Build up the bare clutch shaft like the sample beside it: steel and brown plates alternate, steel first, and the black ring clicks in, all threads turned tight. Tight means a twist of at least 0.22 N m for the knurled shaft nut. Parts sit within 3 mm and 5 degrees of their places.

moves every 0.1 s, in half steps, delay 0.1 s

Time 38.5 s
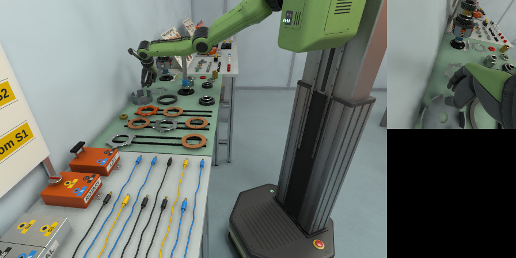C531 R427608554463592491539524589021t515529624i524565625m506565625r490540566e507548518

hold
R502500500500502500500
R510498503502508500500
R520496507502516500500
R529496512502526500500
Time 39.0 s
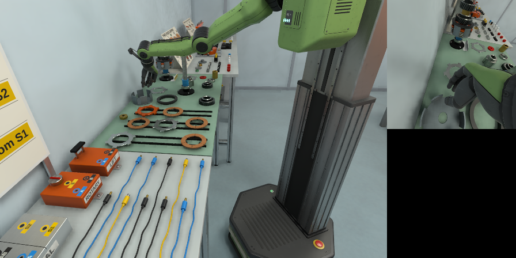C531 R428608555462592492541524588021t515529624i524565625m506565625r490540566e507548518

R533496516502536500500
R533500520500538500500
R531504520500538500500
R525504516500530500500
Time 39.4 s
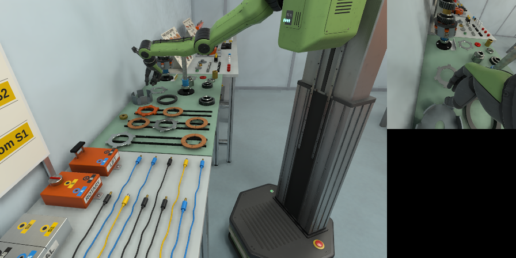C531 R434607558461592502559523577021t515529624i524565625m506565625r490540566e509549519

R519504509500522498500
R512502505
hold
R500500500500500500500
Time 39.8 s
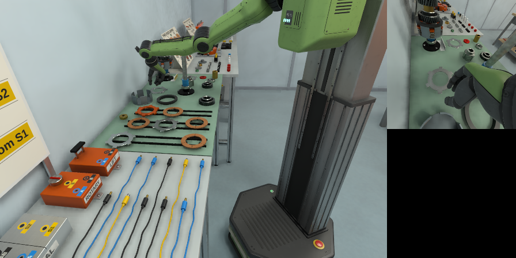C531 R438608561463592507571523566021t515529624i524565625m506565625r490540566e508548520

R500500500
B500500501
B500500509
B500500520
B500500525
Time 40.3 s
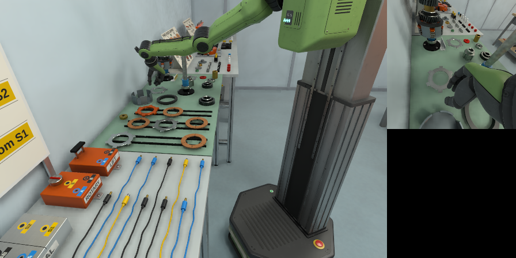C531 R437608560462592507571523567021t515529624i524565625m506565625r490540566e508548519

R498500496 B500500517
R500500500
hold
hold
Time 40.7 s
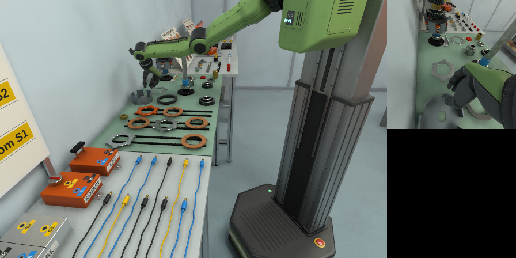C531 R432608551462592505567523570021t515529624i524565625m506565625r490540566e504548514

hold
hold
R500522498500492500500
R502546500500486500500
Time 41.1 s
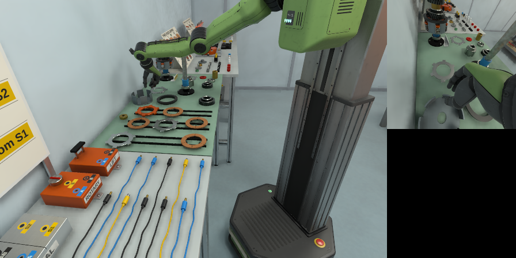C531 R432608552462592505567523570021t515529624i524565625m506565625r490540566e504547514

R502556500498484500500
R500550500498488502500
R498538500498492502500
R500526500498496502500
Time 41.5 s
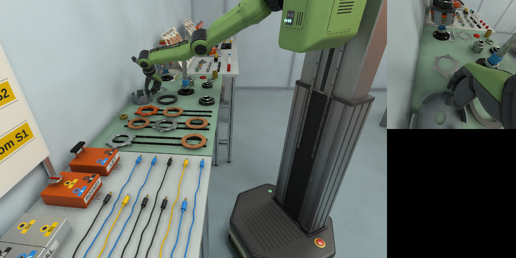C531 R432619552461592500560525576021t515529624i524565625m506565625r490540566e505549513

R500512500
hold
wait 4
Rt500506500i500496500m500495500
hold
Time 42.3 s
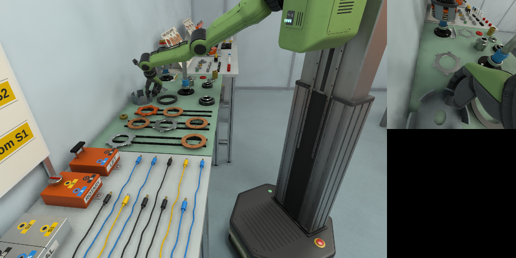C531 R432622552461592499559526577021t515529624i524565625m506565625r490540566e504549512

Ri500496500
Rt500505500i500496500m500495500
Rt500504500i500496500m500495500
Rt500504500i500496500m500495500
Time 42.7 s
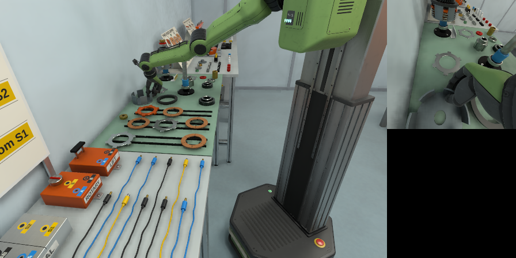C531 R432622552461592499559526577010t515535624i524560625m506560625r490540566e504549512

Rt500505500i500495500m500495500
Rt499500500i500495500m500495500
Ri500495500m500498500
Rt500504499i500499500
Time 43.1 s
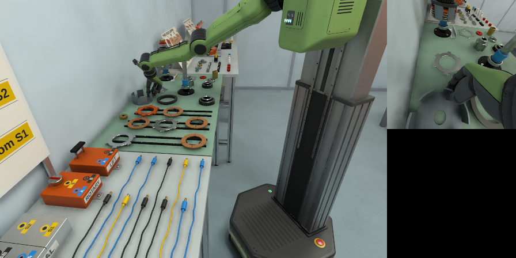C531 R432622552461592499559526577003t515538625i524556625m506555626r490540566e504549512

Rt501516495i499496498m500495497r500500498
R498500498t503527489i498492495m499490494r500500497
Rt504532485i497487494m499486492
Rt503530486r500500497
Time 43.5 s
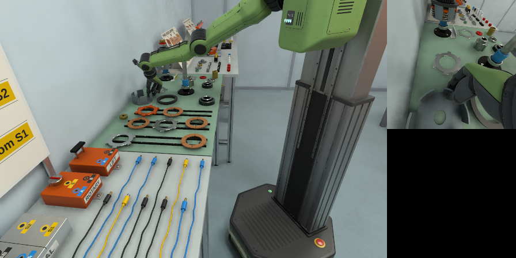C531 R432622552461592499559526577000t515539625i524553625m506554626r490540566e504549512

Rt503529486m498485492r500500497
Ri496489495
Rm495484491r500500497
hold
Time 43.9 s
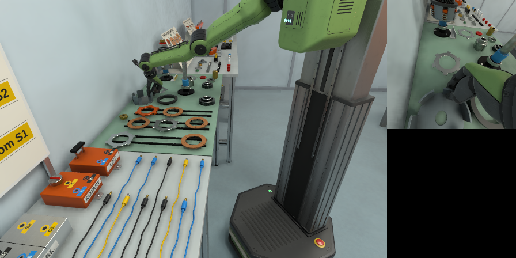C531 R433622552461592499559525577000t516540624i524552625m509554625r490540561e504549512

hold
Rr500501497
R498496500
R496482500502502500500
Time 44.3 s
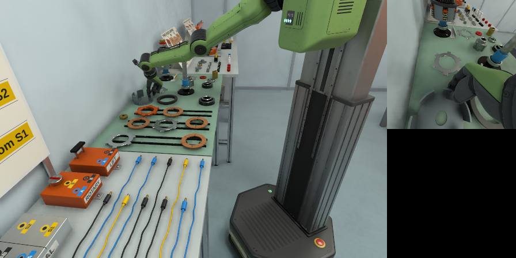C531 R433622552461592499559525577000t516540624i522552625m509554625r490541558e505549512

R496464496502504500500r500501499
R501446480502508496500
R507440460502510494500t505529486i499490496m495482490r500501499
R513448431500506494500
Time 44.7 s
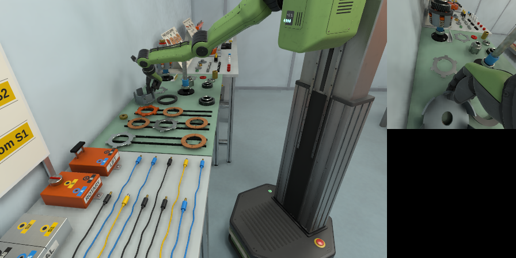C531 R434615550464593503563522575000t513540624i522551624m510555626r490542556e506551513

R514468405496498494500
R511488388493488491500t507529486i498492496r500501500
R507498388489480491500
R499498386486474493500
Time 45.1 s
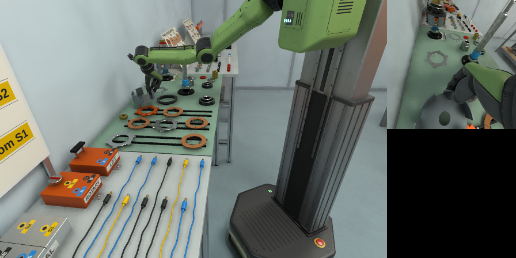C531 R437610534468595502562519576000t514540624i523551624m507555626r490543556e510557511

R491494385484468495500
R485488389484466497500
R483480393484464497500
R481472399484464499500
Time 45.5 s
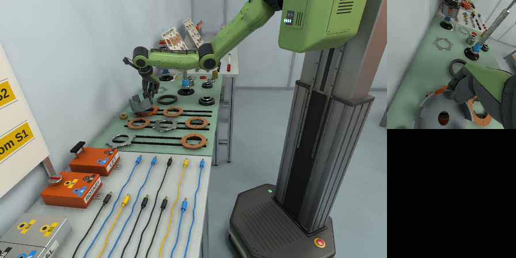C531 R437609509475596485544525586000t514540624i523552624m507555626r490543556e512562503

R478466406486462501500
R476460412486462501500
R475456414488462501500
R477452418488462503500
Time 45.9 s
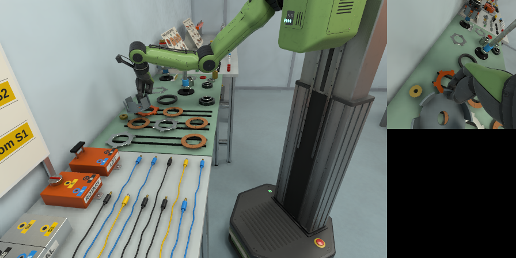C531 R434602491481594471520533592000t514540624i523552624m507555626r490543556e510563496

R477448420490462503500
R479442426492462505500
R478440430492462505500t508529486m498482489
R480438435494462506500
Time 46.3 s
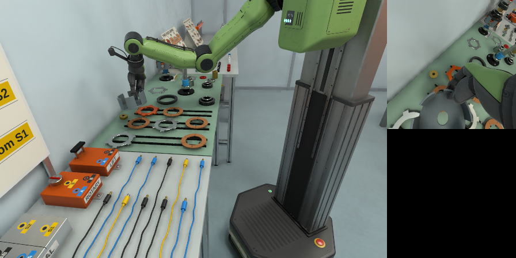C531 R430592477488591461493538592000t514540624i523552624m507555626r490543556e507561489

R480434435493462508500
R482430439495462508500
R484428441495462508500
R486426443497462510500
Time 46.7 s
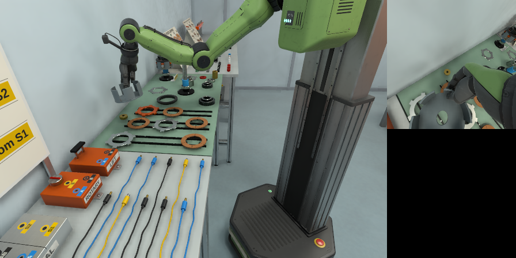C531 R427579466495590457467539586000t514540624i523552624m506555625r490543556e504557484

R487426447499464510500
R491426449499464510500
R493424451501464510500
R495424456501464510500
